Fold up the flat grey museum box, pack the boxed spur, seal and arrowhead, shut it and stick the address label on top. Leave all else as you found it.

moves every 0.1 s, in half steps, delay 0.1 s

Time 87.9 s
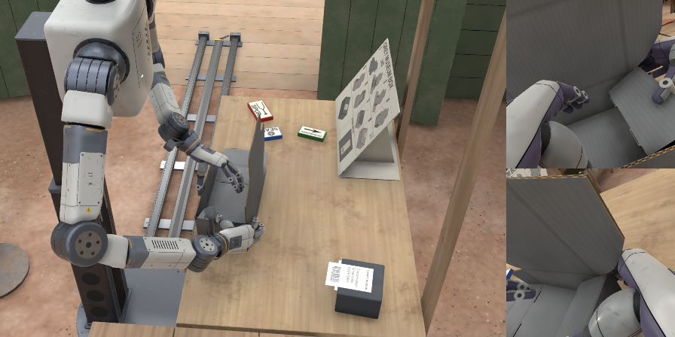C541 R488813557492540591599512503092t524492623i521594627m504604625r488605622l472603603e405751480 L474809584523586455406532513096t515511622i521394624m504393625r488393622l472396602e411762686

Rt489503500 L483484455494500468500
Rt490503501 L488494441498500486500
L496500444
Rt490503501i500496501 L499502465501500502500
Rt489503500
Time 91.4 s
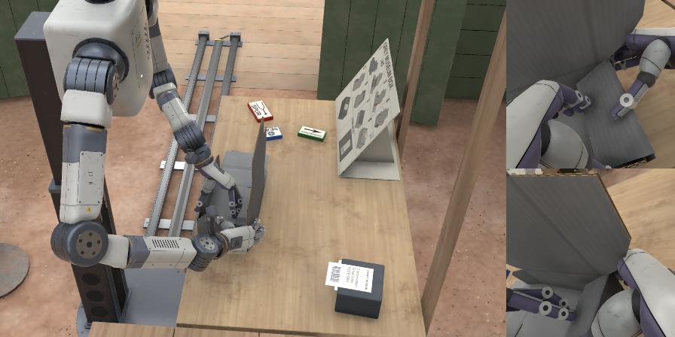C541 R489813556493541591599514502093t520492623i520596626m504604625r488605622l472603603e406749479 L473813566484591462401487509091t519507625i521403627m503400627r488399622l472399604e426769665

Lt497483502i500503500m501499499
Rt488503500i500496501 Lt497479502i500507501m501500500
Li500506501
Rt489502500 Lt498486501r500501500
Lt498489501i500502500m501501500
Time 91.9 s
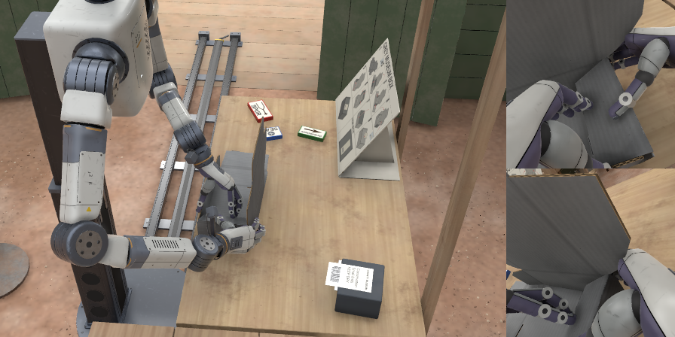C541 R489813555493541591599514502093t521492624i520596627m504604625r488605622l472603603e406749479 L473812566483591462401486509085t518501626i520405627m503398626r488401622l472401605e426769665

Rt488503500i501496501 Lt498491501i500501500m501500500
Lt498492501
Lt498493501i501499500
Ri500495501 Lt498494501m501499500
Ri500496501 Lt498495501
Lm500499500
Ri500497500 Lt498493501
Lt498491501i501502500m500501500
Ri500498500 Lt498490501
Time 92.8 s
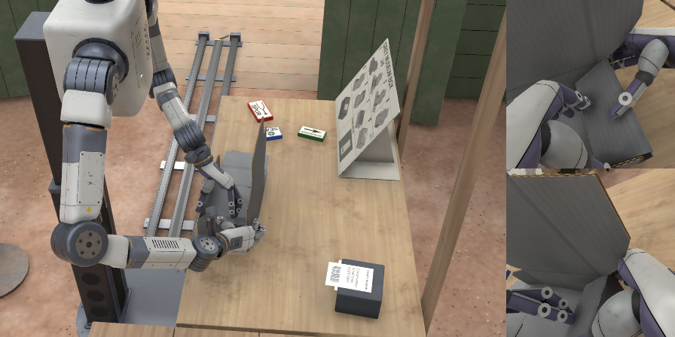C541 R489813555493541591599514502094t521491623i521596627m504604625r488605622l472603603e406749479 L473812566483591461401486509086t518502626i520404627m504397626r488401622l472401605e426769665

Lt498490501
Lt498492501r500501500l500501501
Lt498495500i501501500
Lt498497500i501500500m500499500
Lt498498500
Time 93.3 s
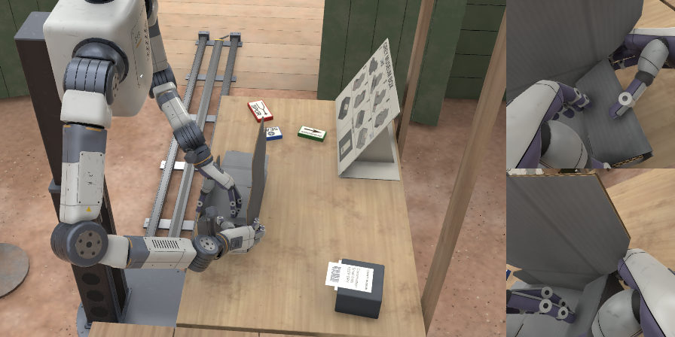C541 R489813555493541591599514502094t521491624i521596626m504604625r488605622l472603603e406749479 L473812566484591461401486509086t517501626i520403626m504398626r488402622l472402606e426769665

Rt488503499 Lt498499500i501499500m500498500
Ri500496501 Lt498500500i501498500
Rt489503500 L502512499t498500500
Rt491501500 Lt498500500i501497499
Rt491501500 Lt499498500i501498499
Rt490502500i500496501 Lt499496500
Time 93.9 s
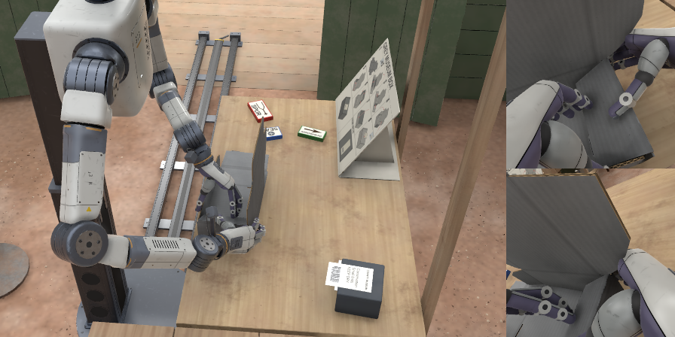C541 R489813555493541591599513502093t522492624i521595627m504604625r488605622l472603603e406749479 L473812566484591461401486509088t516503625i520404627m504396626r488402622l472402606e426769665

Rt489502499 Lt499497501
Rt489503500i500497500 Lr500501500
Ri500498500 Lt499499500
Rt490501500i500499500 Lt499498500m500501500
Lt500494500i501500500
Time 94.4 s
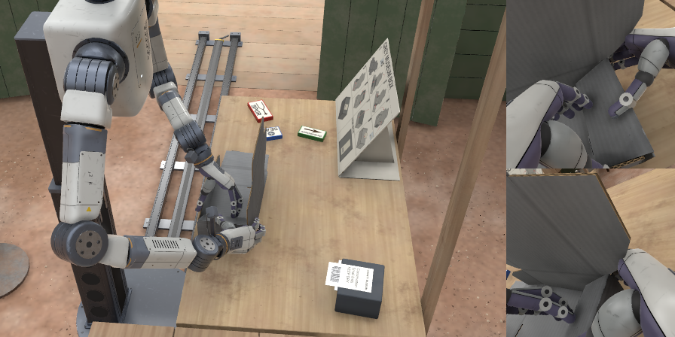C541 R489813555493541591599513502092t522493623i521595627m504604625r488605622l472603603e406749479 L473812566483591461401486509088t516503625i520404626m504396626r488403622l472402606e426769665

Rt488502499 Lt500495501
Lt499497501i501499500
Lt499499500i500498500
Rt489500500 Lt499499500m500499500
Rt489500500
hold
hold
Rt488501499i500499500 Lt500499500
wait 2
Li501497499
hold
Ri500498500
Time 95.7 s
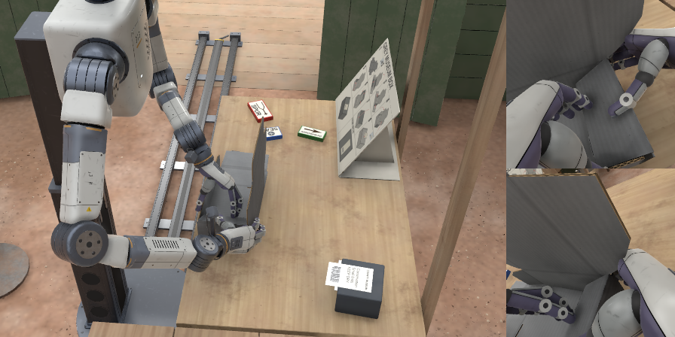C541 R489813556493541591599514502091t522494623i521596626m504604625r488605622l472603603e406749479 L473812566484591461401486509088t515504625i520404626m504396626r488403622l472402606e426769665

Lt499500500
Rt488501500
Ri500498501
Rt487501500i500497501
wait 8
Rt487503499
hold
Ri500497500
Rt490502500
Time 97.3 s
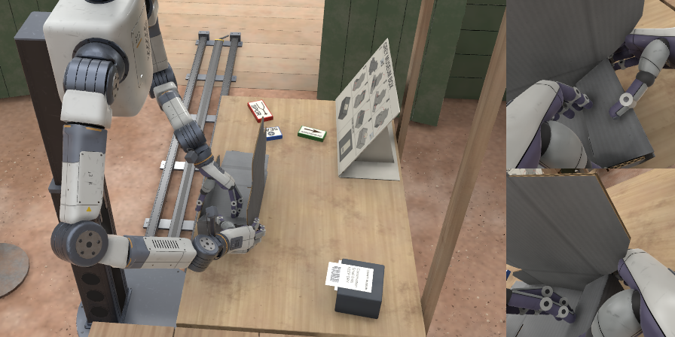C541 R489813556493541591599514502091t521494623i521595627m504604625r488605622l472603603e406749479 L473812566483591461401486509089t515504625i521404626m504396626r488403622l472402606e426769665

Rt491501500i500498500
Rt489501500i500498501
Ri500497501
hold
Rt488502499i500495501
L499512498502502504500
R497514503501498493500t488502500i500496501 L499514503498508496500
R492518506504498489500t489501500i500497500 L497518508496514486500
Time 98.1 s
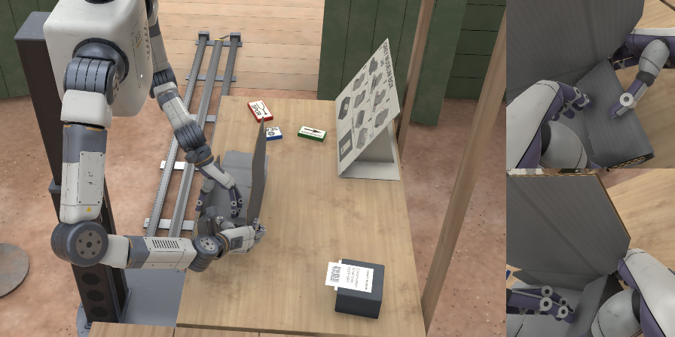C541 R489813556493541591599513502091t521494623i521595627m504604625r488605622l472603603e406749479 L473812566484591461401486509089t515504625i521404626m504396626r488403622l472402606e426769665

R490520507504498489500t489501500i500498500 L496516511493514481500
R491522509504498494500i500499500 L498512510493508479500i500497499
R492524512506498495500i500497501 L501508506495502485500
R493524514508500494500t486502500i500496501 L502504504t500499500
R493524519510502493500i500497500 L502504504499500498500t499501500i500498500m500503499r500496500l500497498
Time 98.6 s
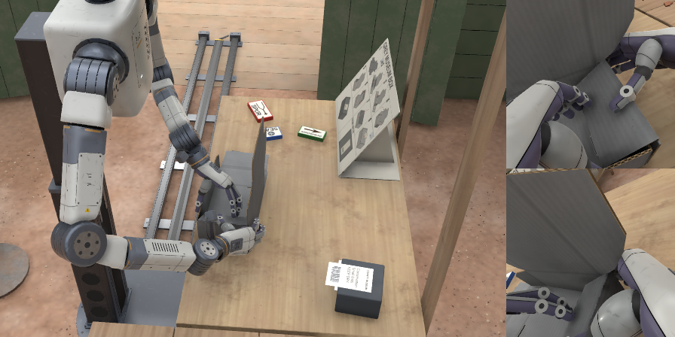C541 R489813556493536593599511504093t527492623i521596627m504604625r488605622l472603603e405753483 L473814568494590458401501517092t516506624i521401625m504396626r488403622l472402606e422768671

R494526520508502494500i500499500 Lt499501500
R495526522508502494500t483503501i500499500
R496524515506502495500t482504501 Lm500501500
Ri500499500 Lt500497501
Lt500496501
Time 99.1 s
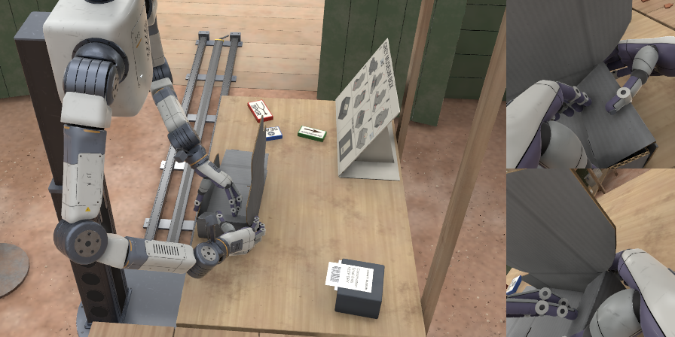C541 R489814558493530595599512504095t532489622i521595627m504604625r488605622l472603603e404755487 L473814568494590457401502517096t514510623i521399625m504399625r488399622l473403606e422768672

Rt479505501 Lt501495502
hold
Rt478505501 Lt502494502
Ri499498500
Rt477505501 Li501501500
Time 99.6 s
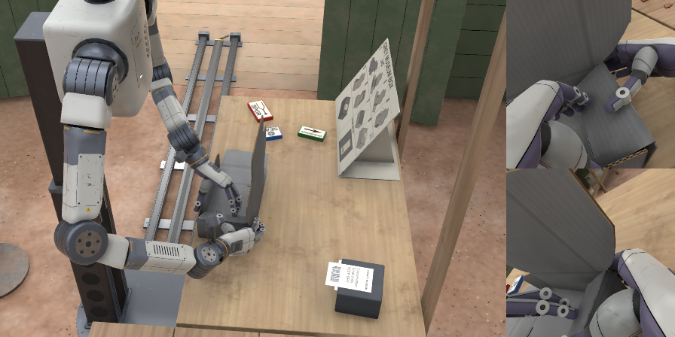C541 R489814558492529595599512504094t532491622i521596626m504604625r488605622l472603603e404755487 L473814568494590457401501517094t514509624i521399625m504400625r488399622l473403606e422768672

Ri499497500 Lt501495501
Ri500497501
Rt476506501i500496501 Lt501495501
Lt501496501
Rt475506501i500496501 Lm500499500
Rt475506501i500496501 Lt501497501
Rt474506501
Lt501497501
Rt474508501
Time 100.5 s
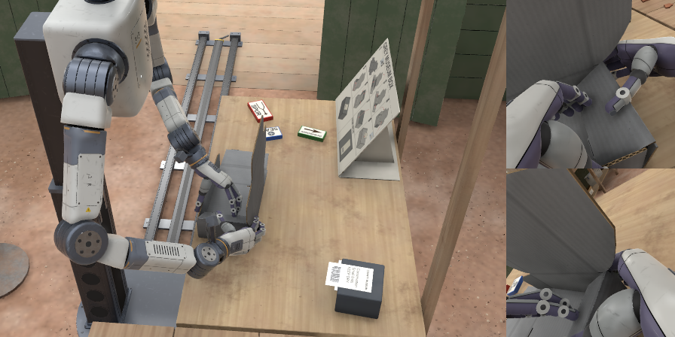C541 R489814558493529595599512504096t530487622i521595627m504604625r488605622l472603603e404755487 L473814568494590457401502517093t515507624i521400625m504399625r488399622l473402606e422768672

Rt474508500
Rt474508500 Li500500501
Rt474507500i500499500m500502500r500502500l500502499 L504502500t502502500i500495499m500495500r500494500l500494497
L510500502501498497500t502503499i500494498
Ri500499500 L513500505502496495500t502503499i500494497l499494497
Rt475506500i501500500 L511500506t501501500i500497499
Rt476507500i500501500 Lt501499500i500499500
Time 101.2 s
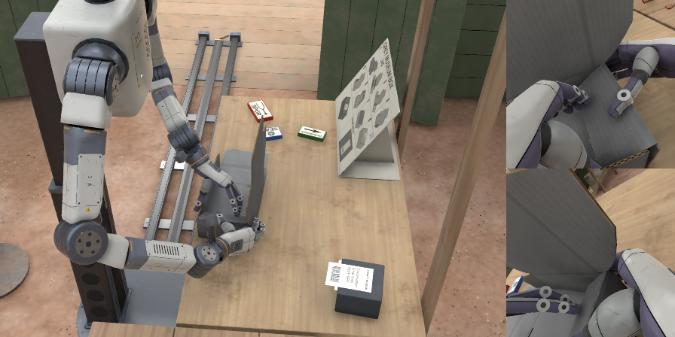C541 R489814558493529595599513504096t528487622i520595627m504606625r487607622l472605602e404755487 L474814569497591458401503516096t517513623i521394623m504394625r488393622l472396603e422768671

Lt499499500i500501501
Rt479508501
Ri500506499 Lt498498500
Rt481509501i500506498 Lt497497501
Rt482509501i500507497
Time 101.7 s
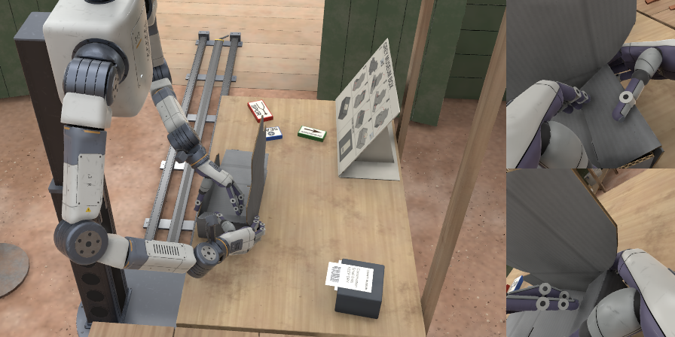C541 R489814559493529595599512504096t527484622i521598626m504606625r487607622l472605602e404755487 L474814569497591458401504515096t517513622i521394624m504394625r488393622l472396602e422768671

Rt483508501i500505498 Lt497497501
Rt484507501
Ri500502500 Lt497496501
Rt486506501 Lt497496501
Rt486506501 Lt497496501
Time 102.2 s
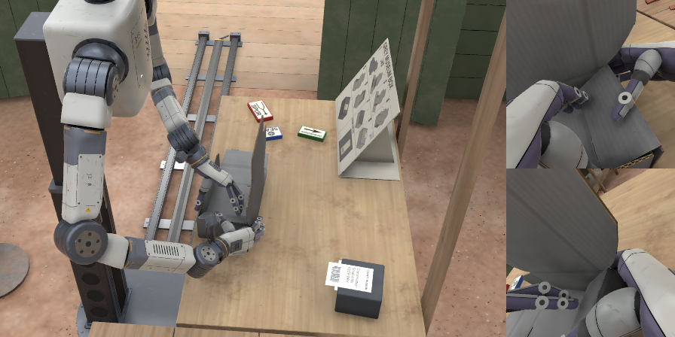C541 R489815559493529595599512504096t529486621i521607624m504606625r487607622l472605602e404756487 L474814569497591458401504515096t516513623i521394624m504394625r488393622l472396602e422768671

Rt486506501 Lt498495501
Lt498495501
Lt498495501
hold
Lt498496501
hold
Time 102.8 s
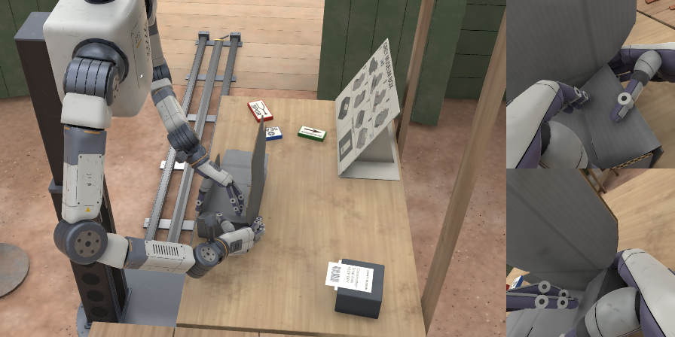C541 R489815559493529595599511504096t530487621i521606624m504606625r487607622l472605602e404756488 L474814569497591458401504515096t515510623i521394624m504394625r488393622l472396602e422768671

hold
Ri501499500
Lt498497500
Lt498498500
hold
Ri499501500
hold
Lt498498500
hold
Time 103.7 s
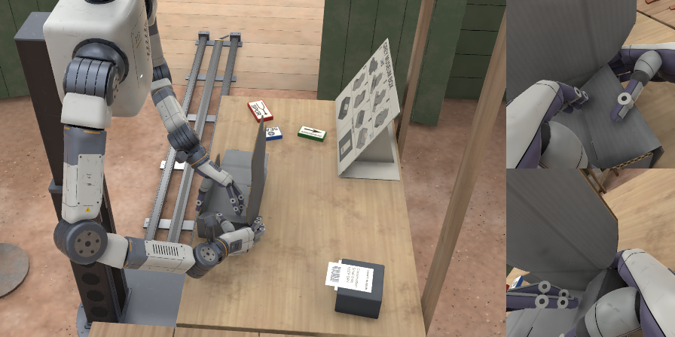C541 R489815559493529595599511504096t530487621i521606624m504606625r487607622l472605602e404756488 L474814569497591458401504515096t515509623i521394624m504394625r488393622l472396602e422768671

hold
Ri500499500
hold
hold
hold
hold
hold
hold
Lt499498500
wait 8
L503498525504500498500
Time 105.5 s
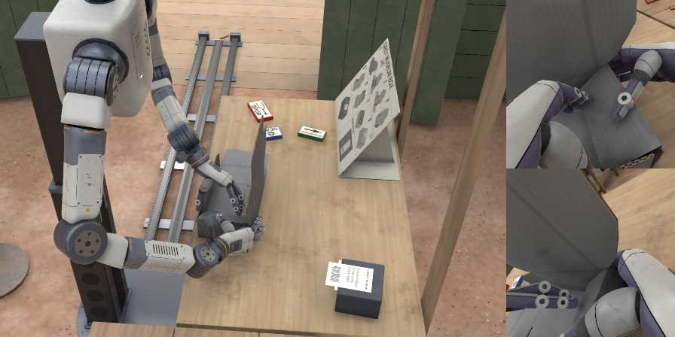C541 R488815559493529595599511504096t530487621i521605624m504606625r487607622l472605602e404756488 L474814569497591458401504515096t515509622i521394624m504394625r488393622l472396602e422768671

L504498551509500500500
L508502569516500506500e514482544
L511508567523500511500e528484536
L511510548525500515500
L506512528524502518500
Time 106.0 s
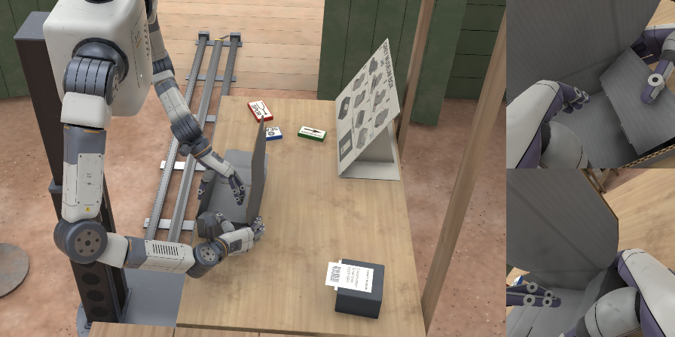C541 R488815559493530595599511504096t530487621i521605624m504606625r487607622l472605602e404756488 L475815582494595469401498515096t515509622i521394624m504394625r488393622l472396602e423765678

L506512517521502517500
L505514515521502517500
L503514512522504519500
L502514508523504520500
L502514508522504523500
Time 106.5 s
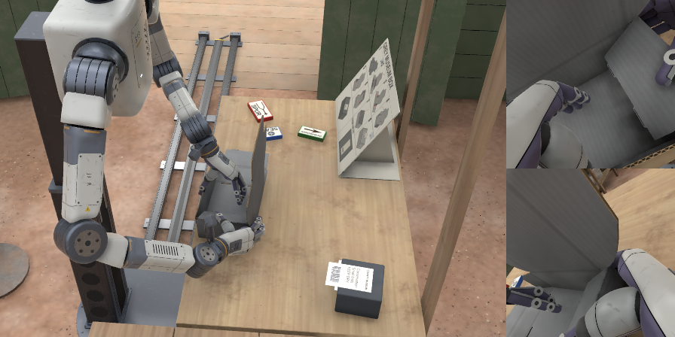C541 R488815559493529595599511504096t530487621i521606624m504606625r487607622l472605602e404756488 L475818586478597488403480514096t517509622i521394624m504394625r488393622l472396602e431766674

Ri500499501 L502516508522506523500
L495520509524508522500
L492526506523508520500t496498500
L494530505515506517500
L500528504506502513500
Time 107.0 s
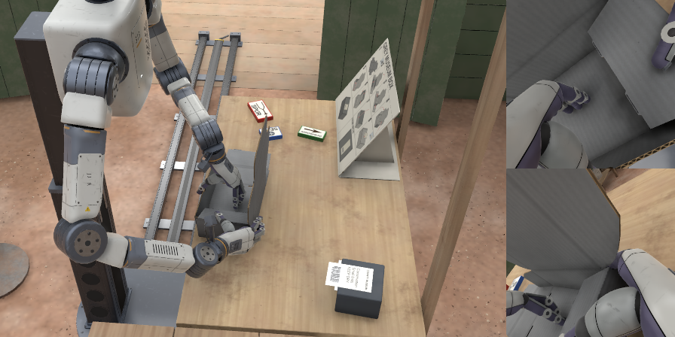C541 R489815559494530595599511503096t530487621i521607624m504606625r487607622l472605602e404756488 L473821588462592505409462513096t517509622i521394624m504395624r488393622l472396602e437767666

R497512499504500494500i501498500 L498526505t495498501m500498501
R496510495508502494500i501497501
R494508492511502495500 Lt495497501
R495506489514502496500 L493524508t495496501m501495502
R495506489514502496500 Lt494496500m501494502
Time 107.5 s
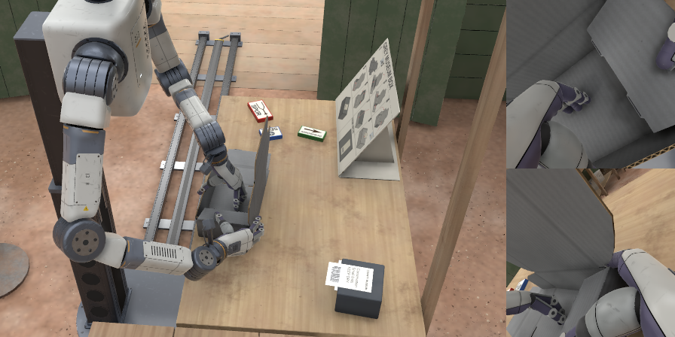C541 R488814558494524597599510503096t528489622i522606624m504606625r487607622l472605602e402757490 L474822588463593505408462513096t516512622i521395625m503398624r488393622l472396602e437767666

R495504489514502496500 Li500498499m501493502
Rt487502500 Lm501491502
Ri499498500 Li500499500m501490502
Rt488501500 Lm501489501
Ri499497500 Lm501488500
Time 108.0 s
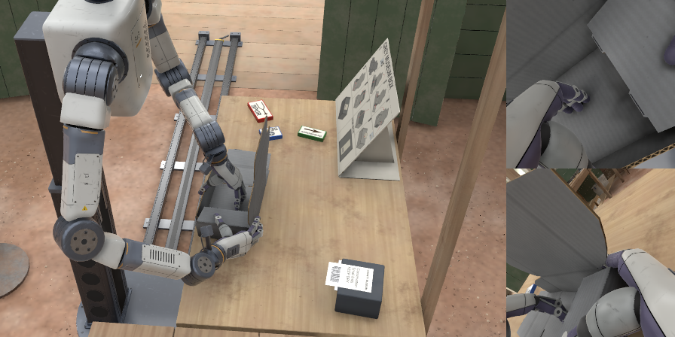C541 R487813557495518598600509503096t525491623i521605624m504606625r487607622l472605602e402758492 L474821588463593505408463513096t516510622i521393624m504398626r488393622l472396602e437767666

Ri499495502
Ri499493502 Lm501487499
Ri499491503 Lm502486499
Rt489500499i500494501 Lm502485499
Ri500495501
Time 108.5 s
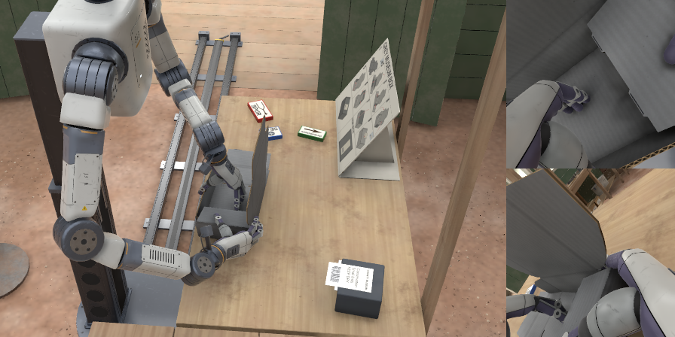C541 R487813557495518598600509503096t525491623i520600626m504606625r487607622l472605602e401758492 L474821588463593505408463512096t515509622i521394624m504398626r488393622l472396602e437767666

Ri500495501 Lt495498500m502484498
Lm502483498
Ri500494501 Lm502482497
hold
Ri500493501 Lm502481497
Ri500493502
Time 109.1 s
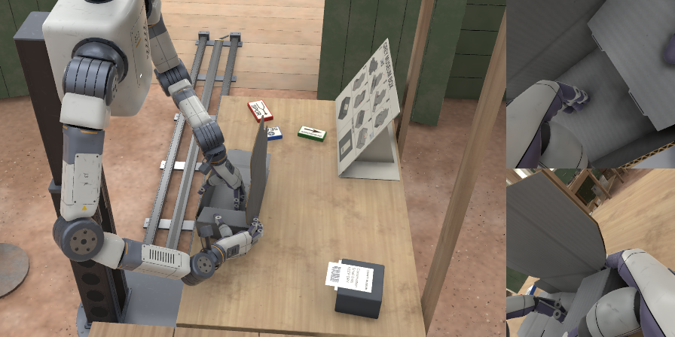C541 R487813557495518598600509503096t525491623i521599625m504606625r487607622l472605602e401758492 L473821588463593505408463512096t515509622i521394624m504397626r488393622l472396602e437767666

Ri500492502 Lm502480496
hold
Lm502479496
hold
Lt496498500
Lm502479496
hold
Rt489500499 Lm502478495
hold
hold
Lt497499500m502477495
hold
hold
hold
hold
Lm501477494
Rt489500499
Lm501476494
hold
Lt497499500
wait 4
Lm501477495
Lt498499500
hold
Rt489501500 Lt497499500
hold
hold
hold
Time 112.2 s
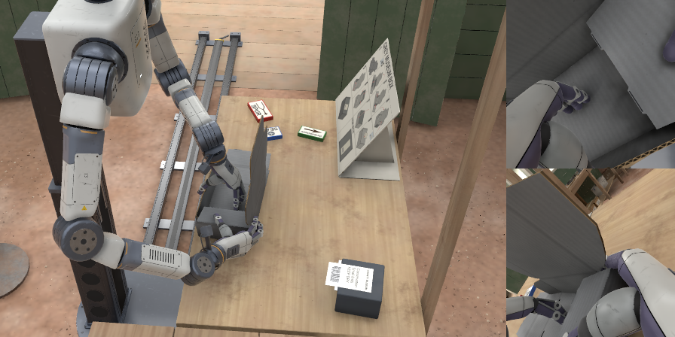C541 R487813557496518598600509503096t525490623i520599626m504606625r487607622l472605602e401758492 L473821588463593505408463513096t515509622i521394624m504395625r488393622l472396602e437767666

hold
hold
hold
hold
hold
Lm502478495
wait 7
Lm501478496
hold
Ri499493501
hold
hold
hold
hold
hold
hold
R502512499 Lm501478495
R505512497i500493501
R508510498499502498500
R509510500499504498500i501494502
R508510503499508498500t489503500e485512525
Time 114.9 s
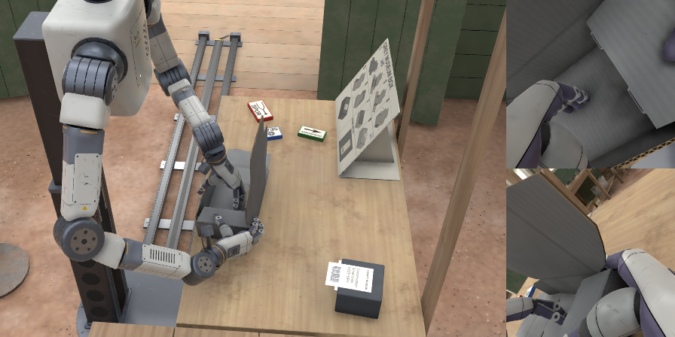C541 R488813557496518598600509502096t524488622i520597626m504606625r487607622l472605602e402758492 L473821588463593505408463513096t515509622i521394624m504395625r488393622l472396602e437767666

R509510505501512497500
R506512508501516497500t490505501
R506514508499516498500t490506501i500498500
R504518509499518498500i499500499
R503520507499516498500t490506501i499502499
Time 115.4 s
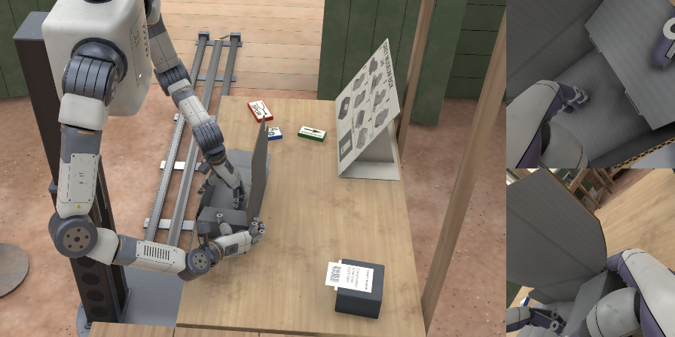C541 R489813558507518598599509491096t524486622i522594627m504606625r487607622l472605602e396760497 L473821588463593505408463513096t515509622i521394624m504395625r488393622l472396602e437767666

R503522507501516497500i499500500
R503524505499514498500t489505501i499499501 Lm501479496
R503524505499510498500
R502524504499508498500i499498500
Rt487505501i499499500
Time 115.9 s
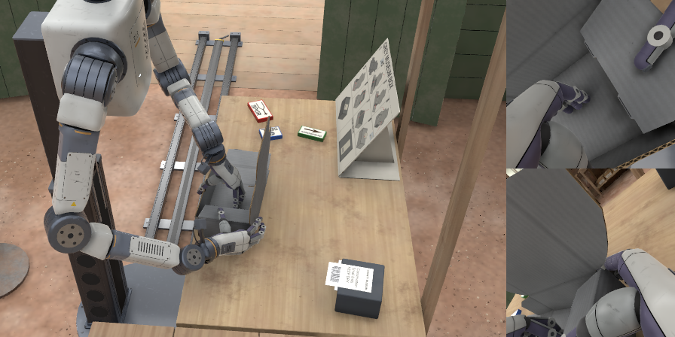C541 R490814559516518597598510482096t528486622i521598627m504606625r487607622l472605602e393761502 L473821588463593505408463513096t515509622i521394624m504394625r488393622l472396602e437767666

hold
Rt486505501i499499500 Lm502480496
Ri499499500
hold
Ri499499500 Lm502481497
Ri499498501
hold
Ri500498500 Lm501481497
Ri500499500
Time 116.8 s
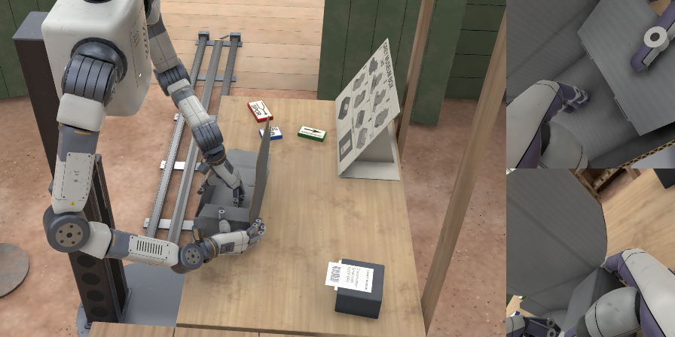C541 R490815559517518597598510481096t530488622i520600626m504606625r487607622l472605602e392761502 L473821588463593505408463512096t515509622i521394624m504395625r488393622l472396602e437767666

hold
Ri501499500
Ri501499500 L501528506
Ri501500500
hold
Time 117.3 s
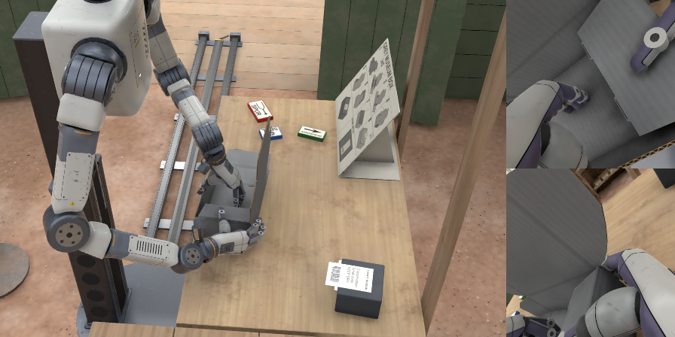C541 R490815560517518597598510481096t531488622i521598626m504606625r487607622l472605602e392761502 L473821588464593505408463513096t515509622i521394624m504395625r488393622l472396602e437767666

hold
Ri500498500
hold
hold
Ri499498501
R503520501499502494500i499498501
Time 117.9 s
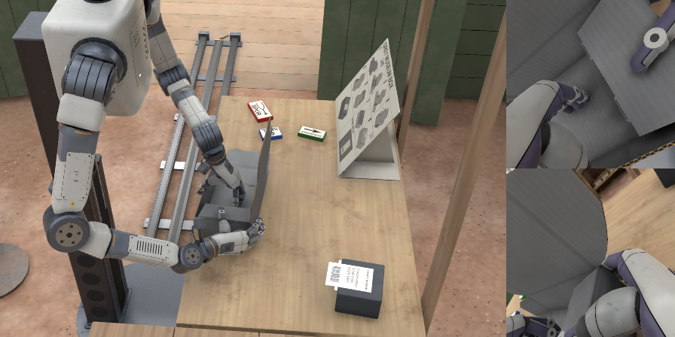C541 R490815560517518597598510481096t531488622i521598626m504606625r487607622l472605602e392761502 L473821588464593505408463513096t515509622i521394624m504395625r488393622l472396602e437767666

R503520501501506493500i499497501
R502520504500508491500i500496501 Lm502480496
R502520504498508492500
R503520505498506492500
R503522505498506492500
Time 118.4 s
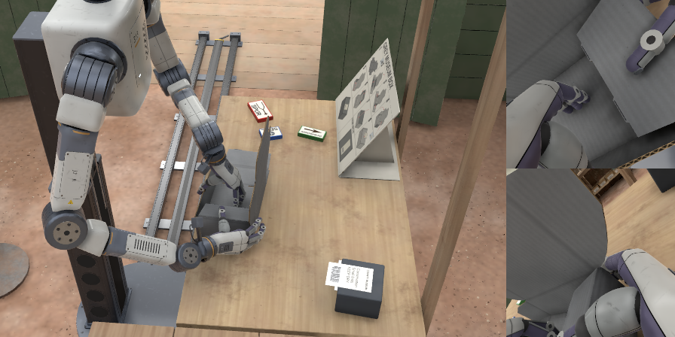C541 R491815560522518596597508476096t532488622i520596627m504606625r487607622l472605602e390762506 L473821588464593505408463512096t515509622i521394624m504395625r488393622l472396602e437767666

R501522506499506494500i500499500 Lm502479496
hold
R501520506i501500500
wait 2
Lm502479495
hold
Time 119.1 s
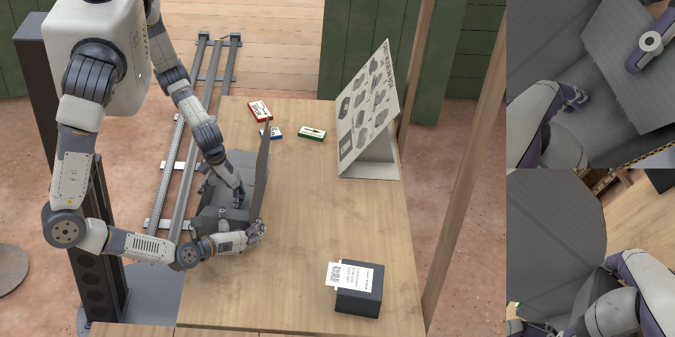C541 R491815560524518596596508475096t532488622i520597626m504606625r487607622l472605602e390762507 L473821588463593505408463512096t515509622i521394624m504395625r488393622l472396602e437767666

hold
hold
Ri499500500
hold
hold
hold
Lm502479496
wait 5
Ri501500500
L501526506
L506514504495502504500
L516494501487502495500m502480496e499494527
L519484498478502486500
L514482498474500481500m500497499
L505484497473498480500m499514503
